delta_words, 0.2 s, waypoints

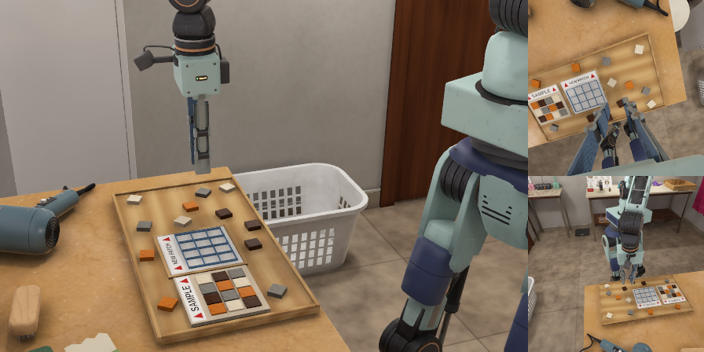R -105 519 1122, 1 100 0, -26 0 97, 30. Base. Camera 653, 0 44 90, 100 0 0

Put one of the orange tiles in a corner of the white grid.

R left 26 down 19 near 43 cw 3 B500500500
